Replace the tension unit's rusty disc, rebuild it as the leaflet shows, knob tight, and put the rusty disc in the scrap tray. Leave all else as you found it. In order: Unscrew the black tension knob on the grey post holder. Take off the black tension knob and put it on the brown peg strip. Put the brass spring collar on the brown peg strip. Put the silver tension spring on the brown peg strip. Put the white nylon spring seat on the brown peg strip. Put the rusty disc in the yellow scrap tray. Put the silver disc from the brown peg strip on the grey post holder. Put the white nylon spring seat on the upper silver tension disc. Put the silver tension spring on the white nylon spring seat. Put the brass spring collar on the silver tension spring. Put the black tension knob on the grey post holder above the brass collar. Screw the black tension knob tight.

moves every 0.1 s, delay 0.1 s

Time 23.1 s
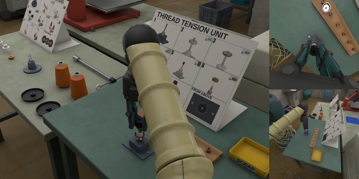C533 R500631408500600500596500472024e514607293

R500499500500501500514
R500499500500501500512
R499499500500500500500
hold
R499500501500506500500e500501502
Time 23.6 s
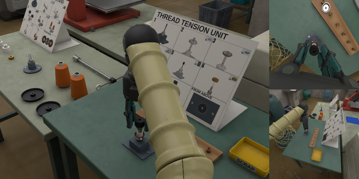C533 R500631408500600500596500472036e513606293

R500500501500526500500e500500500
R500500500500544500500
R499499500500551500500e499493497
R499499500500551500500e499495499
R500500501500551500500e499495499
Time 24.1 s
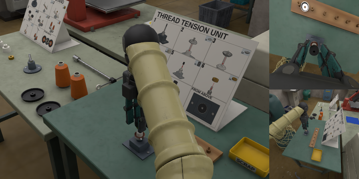C533 R500630408500600500559500419036e513605293

R500500500500552500500e499495498
R499499500500552500500
R499500500500552500500e499494498
R499500500500552500500
R500500501500552501500e499495498
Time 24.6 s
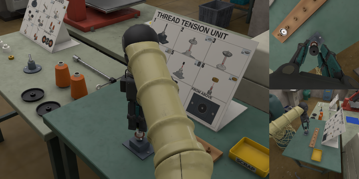C533 R500631408500600500465500406036e513601292

R500499501500551500500
R499500500500551500500e498493498
R499499500500552500500e499495498
R500500500500552501500
R500499501500552500500e498492498
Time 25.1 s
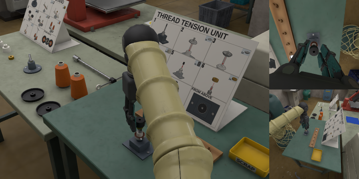C533 R500631408500600500403500477036e512598291

R499499500500551500500
R499499500500551500500e498493498
R500499500500551500500e499495498
R499500501500551500500
R499500501500551501500e498492498
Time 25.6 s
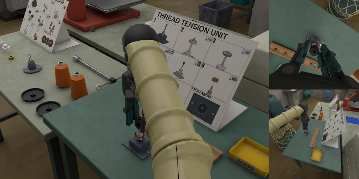C533 R500631408500600500426500568036e511594290

R499499500500552501500e498494498
R500499500500552500500
R500500500500552500500e498493498
R499499501500552500500
R500500500500551500500e498493498
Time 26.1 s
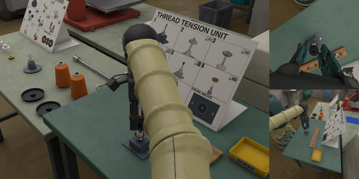C533 R500631408500600500516500599036e509589289

R500499500500552500500
R500500500500551500500e497492498
R499499500500545500500
R499499500500526500500
hold
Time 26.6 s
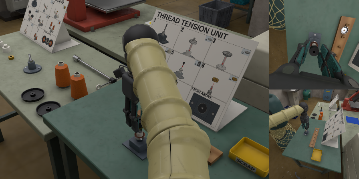C533 R500630408500600500587500550036e508584289

hold
R500500501501499500481
R500500500
R500500500500500500500
hold
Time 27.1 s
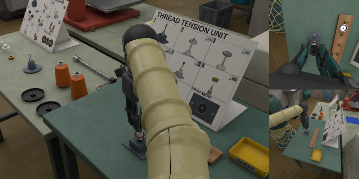C533 R500631408500600501588500548024e508584288

R499500501500499500500
R499499501500484500500e502505501
R499499501500464500500
R499499501500452500500e503509502
R499499501500448500500e504512502
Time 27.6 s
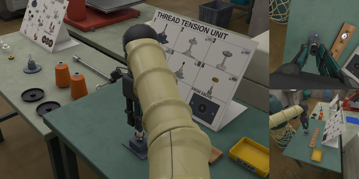C533 R500631408500600500566500575024e508585288

R499499501500448500500
R499499501500448499500e503509502
R499499501500448499500
R499499501500447500500e503509502
R499499501500448500500
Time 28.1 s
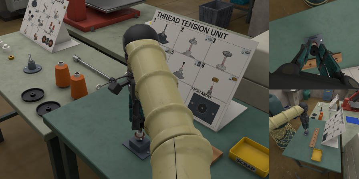C533 R500630408500600500473500596024e510590289

R499499501500449500500e502508501
R499499501500448499500e503511502
R499499501500449499500
R499499501500449500500e502507501
R499499501500448500500
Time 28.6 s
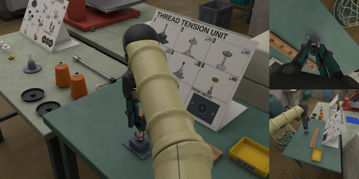C533 R500630408500600500405500532024e511594290

R499499501501448499500e502509501
R499499500501448499500
R499499500500449499500e502508502
R499499501500449499500
R499499501500448500500e502508502
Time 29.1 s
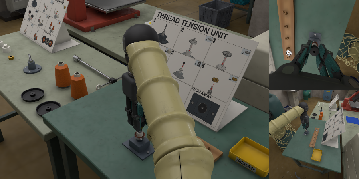C533 R500630408500600500421500439024e512599291

R499499501500448500500
R499499500501448499500e501507501
R499499500501448499500e502510501
R499499500500448500500
R499499501500449500500e501506501
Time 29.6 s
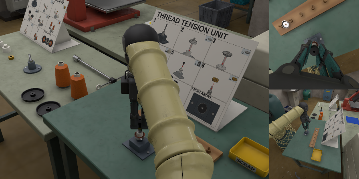C533 R500630408500600500508500400024e513603292

R499500501501448500500e501508502
R499500500501448500500e501507502
R499500500500449499500e501506501
R499500500500450500500e501507502
R499500500500464500500
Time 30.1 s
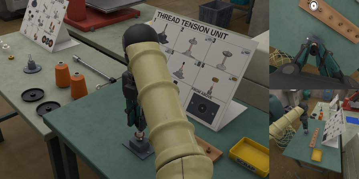C533 R500630408500600500587500451024e513606293

R499500500500485500500
hold
hold
R499500500500500500515
R499500500500500500512
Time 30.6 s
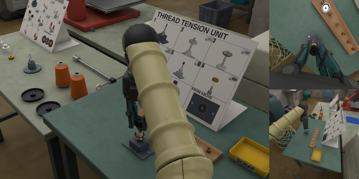C533 R500630408500600500596500472024e514607294

hold
hold
R500499501500506500500
R500499501500526500500e500498499
R500499500500544500500e500498499
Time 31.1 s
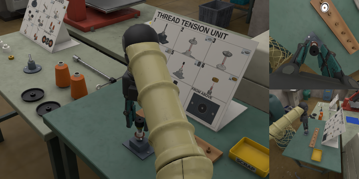C533 R500630408500600500593500463036e513606294

R500500500500551500500
R499500500500552500500e499494497
R499500500500552500500
R499500501501551500500e499496498
R500499500501552500500
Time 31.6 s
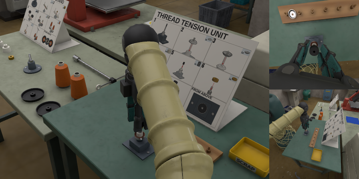C533 R500630408500600500523500403036e513603293

R500500500500551501500e499495498
R499499500500551501500
R499500501500551500500e499494499
R499499501500552500500
R500500500500552501500e498493499
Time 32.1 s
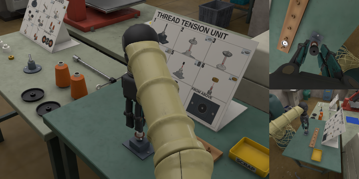C533 R500630408500600500432501427036e512600291

R500499500500551501500e498493498
R499499500500551500500e499495499
R499499501500552500500
R500500501500551500500e498492498
R500500500500551500500
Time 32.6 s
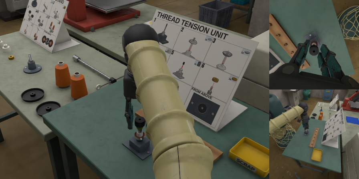C533 R500630409500600500401500516036e511596291

R499500500500552501500e498494498
R499499500500551501500
R500499500500551500500e498493499
R500499500500552500500
R499500500500552500500e498493499
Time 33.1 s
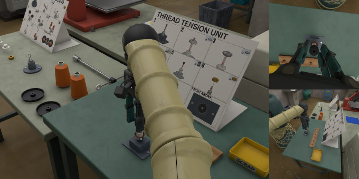C533 R500630408500600500458500591036e510592290

R499500500500552500500
R500499501500552501500e498493499
R500499500500551501500
R500500500500551500500e498493498
R499499500500552500500
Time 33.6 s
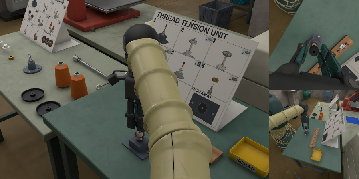C533 R500630408500600500552500585036e509587289

R499500501500545500500e498494499
R500499500500525500500
R500500500
R500500500500501500500
R499500500
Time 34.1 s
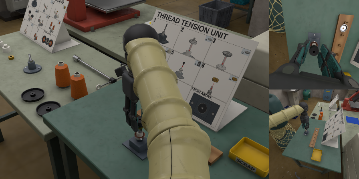C533 R500630408500600500588500548036e508584289

hold
R499499500500500500481
hold
hold
hold
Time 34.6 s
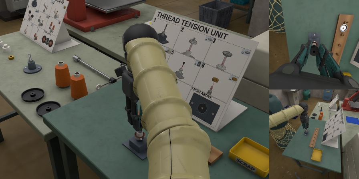C533 R500630408500600500588500547024e508584289

R499500500500493500500
R500500500500474500500
R500500500500456500500e503509501
R500500500500450500500
R500500500500449500500e503510501
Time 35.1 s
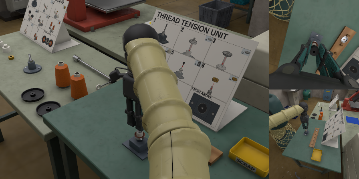C533 R500630408500600500558500582024e508586289

R500501501500448499500
R500501501500448499500e503510501
R500501501501448499500
R500501501501448500500e503510501
R500501501500448500500
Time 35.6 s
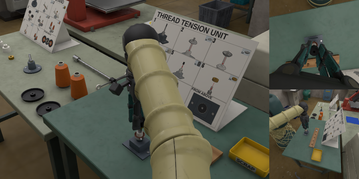C533 R500630408500600500464500593024e510590289

R500501501500448499500e503510501
R500501501501448499500
R500501501500448500500e502508501
R500501501500448500500e502509502
R500501501500449500500
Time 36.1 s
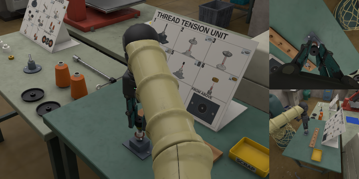C533 R500630408500600500402500522024e511595290

R500501501500449499500e502508502
R500501501501448499500
R500501501501448500500e502509502
R499501501500448499500
R499501501500449499500e502508502
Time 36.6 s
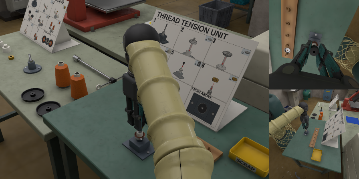C533 R500630408500600500427500431024e512599291

R499501501500448500500
R500501501500448500500e502509501
R500501500500449500500
R500501500500449500500e501507501
R500501500501448500500
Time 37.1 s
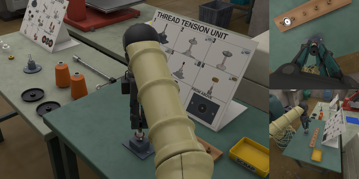C533 R500630408500600500517500401024e513603293

R500501501501448499500e501507502
R499501501500449499500e502509503
R499501501500448500500
R500501500500455500500e501505501
R500499500500475500500
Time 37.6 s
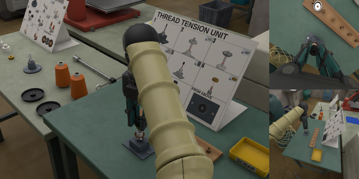C533 R500630408500600500591500459024e513606293

R500497500500492500500e499494499
hold
hold
hold
hold
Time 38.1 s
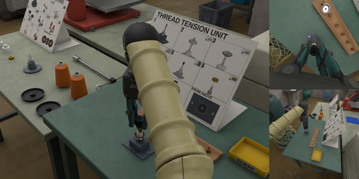C533 R500629408500600501596500472024e513605293

hold
R501489502500501500500e498487501
R504482505500505500500e496476502
R508487509500522499500
R513499514500539499500
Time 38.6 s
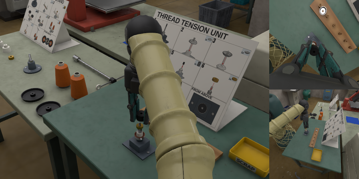C533 R502625410500600500594500465024e513600294

R517509517500546500500e500496512
R518513518500547500500e501501513
R519514518501547500500e501501513
R519513519501547500500e500498513
R518513519500547500500e500499515
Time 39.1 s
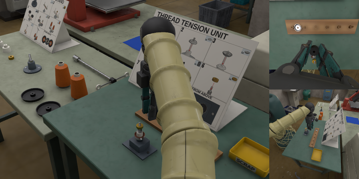C533 R511630419499600500533500406024e512597300

R518514518500547500500e500499515
R517516517500544499500e500500513
R515517514500540499500e501504513
R509519510500525499500
R504518505
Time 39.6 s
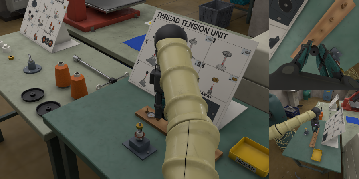C533 R521639428500600500455499411024e512597308

R501510501501501500500
hold
hold
hold
hold
R506502499
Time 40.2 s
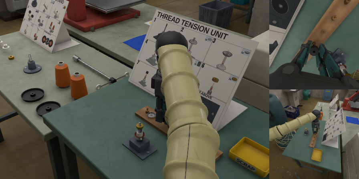C533 R521643428500600500452500412024e513599309

R511505498
R508509499
R502511500
hold
R499501500
